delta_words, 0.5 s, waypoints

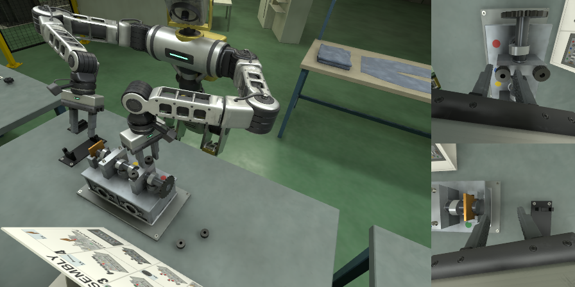R -379 497 556, -11 91 -41, -97 0 25, 49. L -152 499 455, 0 100 1, -65 1 -76, 36. Base. Camera 681, 6 68 73, 100 -9 0

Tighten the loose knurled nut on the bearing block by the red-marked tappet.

L right 0 ccw 14 close 36 B500500500
